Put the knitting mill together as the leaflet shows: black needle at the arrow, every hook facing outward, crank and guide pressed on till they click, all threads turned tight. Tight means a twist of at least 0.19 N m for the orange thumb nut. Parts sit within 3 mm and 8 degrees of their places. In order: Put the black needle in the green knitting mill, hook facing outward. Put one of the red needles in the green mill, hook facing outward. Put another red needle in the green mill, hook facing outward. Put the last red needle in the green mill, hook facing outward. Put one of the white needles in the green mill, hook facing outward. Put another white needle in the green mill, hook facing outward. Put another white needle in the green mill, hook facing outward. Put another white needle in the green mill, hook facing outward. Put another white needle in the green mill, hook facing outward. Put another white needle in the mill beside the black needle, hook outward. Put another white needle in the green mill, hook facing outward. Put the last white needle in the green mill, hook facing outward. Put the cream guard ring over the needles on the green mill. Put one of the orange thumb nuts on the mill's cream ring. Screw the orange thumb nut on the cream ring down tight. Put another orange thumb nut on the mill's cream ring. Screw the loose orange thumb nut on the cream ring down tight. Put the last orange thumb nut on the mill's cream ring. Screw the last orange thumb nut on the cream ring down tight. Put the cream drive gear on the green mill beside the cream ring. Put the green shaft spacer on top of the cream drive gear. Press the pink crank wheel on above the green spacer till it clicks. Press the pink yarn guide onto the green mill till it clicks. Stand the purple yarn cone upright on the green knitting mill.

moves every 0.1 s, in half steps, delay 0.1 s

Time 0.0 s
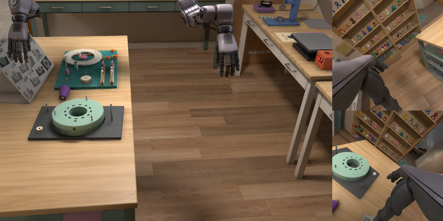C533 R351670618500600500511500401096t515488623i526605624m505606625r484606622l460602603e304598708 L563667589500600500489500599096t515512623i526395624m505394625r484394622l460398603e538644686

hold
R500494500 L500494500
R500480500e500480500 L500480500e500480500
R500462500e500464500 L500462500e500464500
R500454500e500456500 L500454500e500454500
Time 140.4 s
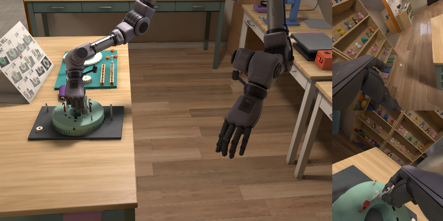C533 R417713571502600493511493401000t515538624i521553626m505545563r488543555l472540551e472640642 L552655451500600500562500578096t515512623i526395624m505394625r484394622l460398603e602633538

R500510500
R500510500
R500508500
hold
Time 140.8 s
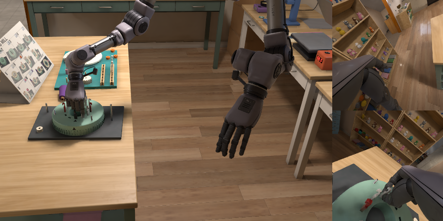C533 R417715571502600493511492401000t515538624i521553626m505545563r488543555l472540551e472639641 L552656451500600500562500578096t515512623i526395624m505394625r484394622l460398603e602633538

hold
hold
Rt501506498i499494498
Rt500501500i500499500
Rt500499500i500501500
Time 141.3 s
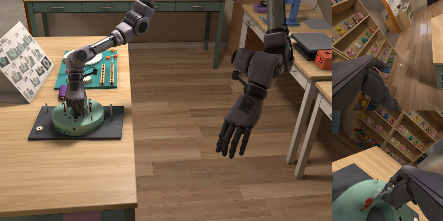C533 R417715571502600493511492401000t515538624i521553626m505545563r488543555l472540551e471639641 L552656451500600500562500578096t515512623i526395624m505394625r484394622l460398603e602633538

hold
Rt501499500i500501500
Rt501499500i500501500
Rt501495500i501505500m500500501r500500501
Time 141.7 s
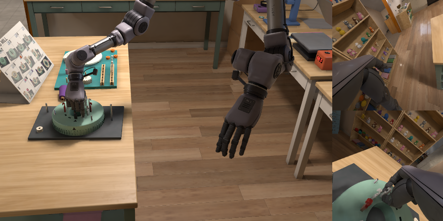C533 R417715571502600493511493401000t515536624i521555626m505545563r488543555l472540551e471639641 L552655451500600500562500578096t515512623i526395624m505394625r484394622l460398603e602633538

Rt500494500i501507499m500499505r500498505l500499504
Rm500500506r500497506
Rt500498500m500500506r500498507l500499504
Rm500500506r500500505l500499504
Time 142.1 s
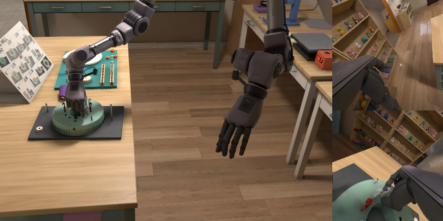C533 R417715571502600493511493401008t515530624i522562625m505544568r489540561l473539554e471639641 L552656451500600500562500578096t515512623i526395624m505394625r484394622l460398603e602633538

Rm500499505r500500504l500499504
R500490500l500499503
R500470500
R500444507l500500501
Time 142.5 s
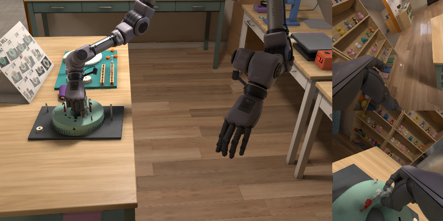C533 R417714571502600493511493401008t515530624i522562625m505543574r489540566l473538559e472639641 L552655451500600500562500578096t515512623i526395624m505394625r484394622l460398603e602633538

R502416516500498500500
R506422548500488500500
R512454591500476500500
R516488623502466499500
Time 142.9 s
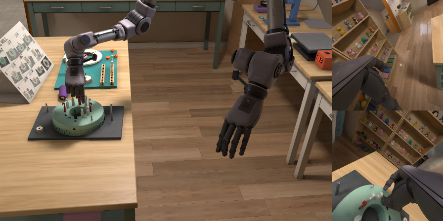C533 R418699577501600493517493402008t515530624i522562625m505543574r489540566l473538559e473642651 L552655451500600500562500578096t515512623i526395624m505394625r484394622l460398603e602633538

R517504631500464497500
R516508633500464497500
R518510636502464499500
R517508634502464499500
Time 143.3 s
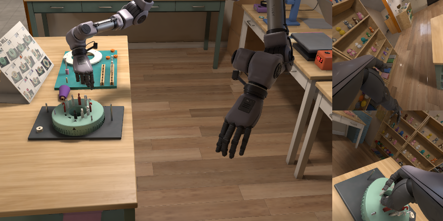C533 R421699604503600494541494409008t515530624i522562625m505543574r489540566l473538559e469639675 L552656452500600500562500578096t515512623i526395624m505394625r484394622l460398603e602633538

R516508633500466497500
R516508633500466497500
R517508634502466499500
R517508631502466499500
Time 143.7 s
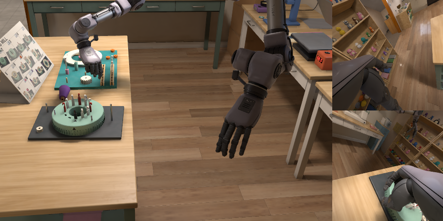C533 R425701632504600496562494421008t515530624i522562625m505543574r489540566l473538559e465629696 L552656452500600500562500578096t515512623i526395624m505394625r484394622l460398603e602633538

R517508634502464499500
R517508631502464499500
R517508634502466499500
R518508633502466499500
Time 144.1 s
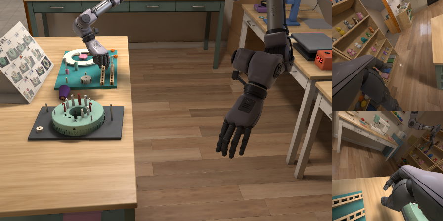C533 R429702659505600498579495439008t515530624i522562625m505543574r489540566l473538559e462616710 L552655451500600500562500578096t515512623i526395624m505394625r484394622l460398603e602633538

R517506634503466500500
R516506623503468500500
R513506609502472499500
R512512581502478499500
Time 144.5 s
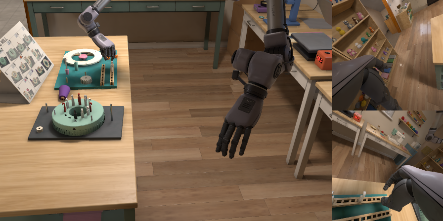C533 R432704686505600500591496460008t515530624i522562625m505543574r489540566l473538559e460605717 L552656452500600500562500578096t515512623i526395624m505394625r484394622l460398603e602633538

R508520544500488500500
R503520518500494500500
R501512504
hold
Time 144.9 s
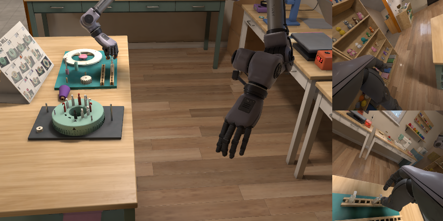C533 R433707695505600500594495467008t515530624i522562625m505543574r489540566l473538559e462606718 L552655451500600500562500578096t515512623i526395624m505394625r484394622l460398603e602633538

hold
hold
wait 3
R500516500501500502500
R500532500
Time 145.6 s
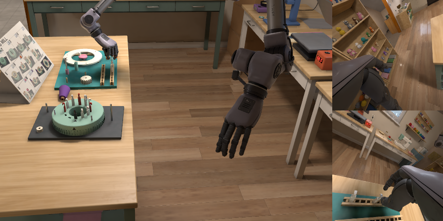C533 R433707695505600500594495467008t515530624i522562625m505543574r489540566l473538559e462607718 L552656451500600500562500578096t515512623i526395624m505394625r484394622l460398603e602633538

R503544498
R500544497
R500538500
R500526500
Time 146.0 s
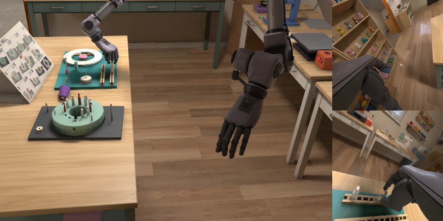C533 R433715695505600500594496467008t515530624i522562625m505543574r489540566l473538559e466616713 L552656451500600500562500578096t515512623i526395624m505394625r484394622l460398603e602633538

R500512500
hold
R500502500
hold
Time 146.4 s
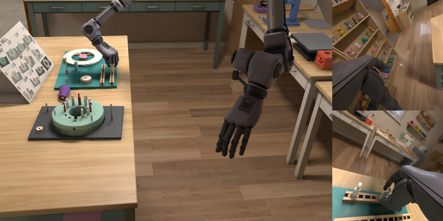C533 R434719694505600501594496467008t515530624i522562625m505543574r489540566l473538559e467620710 L552656451500600500562500578096t515512623i526395624m505394625r484394622l460398603e602633538

hold
Rt500501500
Rt500505500i500497500
hold
Rt500504500i500496500
Rt500504500i500496500
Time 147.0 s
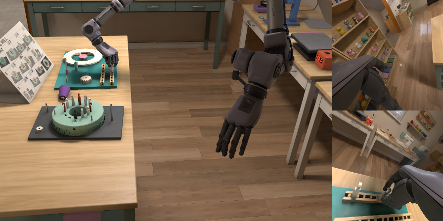C533 R434719694504600501594496467002t515535624i522560625m505543574r489540566l473538559e467620710 L552656451500600500562500578096t515512623i526395624m505394625r484394622l460398603e602633538

Rt500504500i500496500
Rt500504500i500496500
Rt500504500i500496500
Rt500502499i500498499
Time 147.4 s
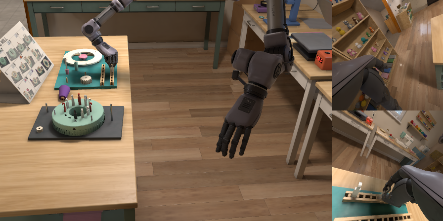C533 R434719694504600501594496467000t515538625i521556626m505543574r489540566l473538559e467620710 L552655451500600500562500578096t515512623i526395624m505394625r484394622l460398603e602633538

Rt501506498i500495498m500500499r500500499l500500499
R500500500t501510496i499491496m500500497r500500497l500500497
Rt501511496i499490496
Ri499489496m500500497r500500497l500500498
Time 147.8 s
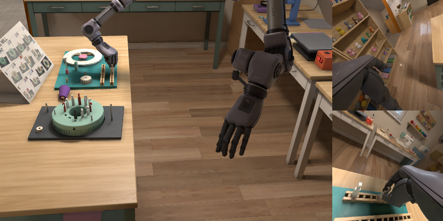C533 R434719695504600501594496467000t514540624i521555625m505543572r489540564l473538557e467620710 L552656451500600500562500578096t515512623i526395624m505394625r484394622l460398603e602633538

Rm500500497r500500497l500500498
Rt503509497m500500497l500500498
Rm500500497r500500497l500500498
hold
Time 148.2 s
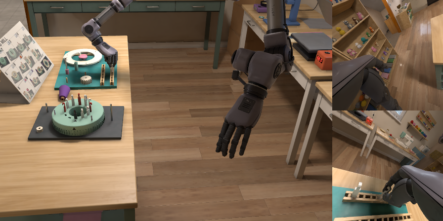C533 R433719695504600501594496467000t514540624i521554625m505543568r489540560l473538555e467620710 L552656451500600500562500578096t515512623i526395624m505394625r484394622l460398603e602633538

R500498500m500500497r500501497l500501498
R500482500
R499466498500502500500m500500497l500501498
R495452486500508500500m500501498r500501499l500501498
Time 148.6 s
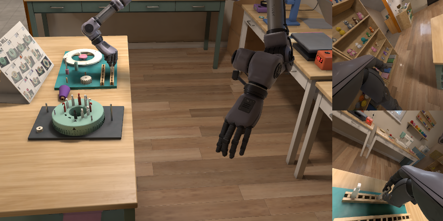C533 R434716694504600501594496467000t515540624i521554625m505544565r488541557l473539553e466619711 L552655451500600500562500578096t515512623i526395624m505394625r484394622l460398603e602633538

R490450465500520500500
R480456433499544498500
R471466403499566498500m500501499r500501499l500501500
R464470383497578500500
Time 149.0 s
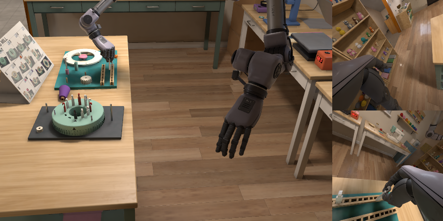C533 R430707685504600500585496448000t515540624i521554625m505545563r488542556l472540551e462608717 L552656452500600500562500578096t515512623i526395624m505394625r484394622l460398603e602633538

R462470377497582500500
R464472383497578500500
R467476388497574500500
R471478400498566501500
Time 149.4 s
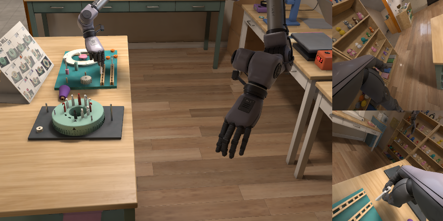C533 R423701660504600498545496411000t515540624i521554625m505545562r488543556l472540551e459604717 L552655451500600500562500578096t515512623i526395624m505394625r484394622l460398603e602633538

R472480409498560501500
R475482419497552502500
R476482423497548502500
R477484428497546502500
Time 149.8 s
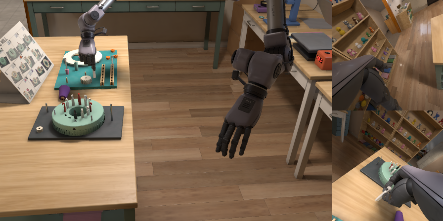C533 R418697642503600496505496400000t515540624i521554625m505545562r488543556l472540551e461607717 L552656451500600500562500578096t515512623i526395624m505394625r484394622l460398603e602633538

R477484428498548501500
R479484424498550501500
R476482421500552503500
R474480415500556503500
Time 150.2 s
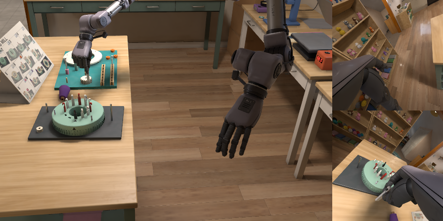C533 R413694627502600494471495404000t515540624i521554625m505545562r488543556l472540551e469620711 L552656451500600500562500578096t515512623i526395624m505394625r484394622l460398603e602633538

R470478405500562503500
R468478399501566504500
R468476392501570504500
R467474388500572503500
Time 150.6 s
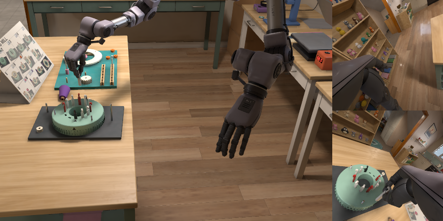C533 R407689607498600494433494426000t515540624i521554625m505545562r488543556l472540551e479639691 L552656452500600500562500578096t515512623i526395624m505394625r484394622l460398603e602633538

R467474385501574502500
R467478385501576502500
R471488393502572503500
R480522418502550503500
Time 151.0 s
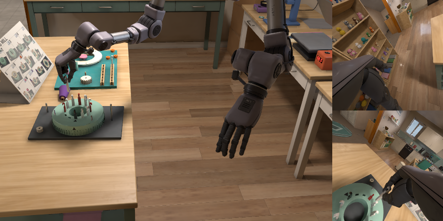C533 R400685585496600495405494470000t515540624i521554625m505545562r488543556l472540551e486647653 L552655451500600500562500578096t515512623i526395624m505394625r484394622l460398603e602633538

R490558450502526503500
R497582480
R501584492
R500568497500500500500
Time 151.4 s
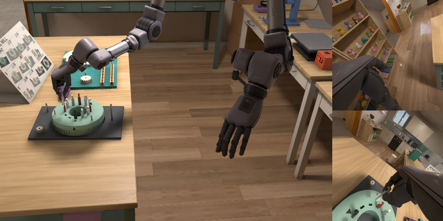C533 R397696576494600497401493487000t515540624i521554625m505545562r488543556l472540551e486643635 L552655451500600500562500578096t515512623i526395624m505394625r484394622l460398603e602633538

R502548499
R500522500
hold
R500502500
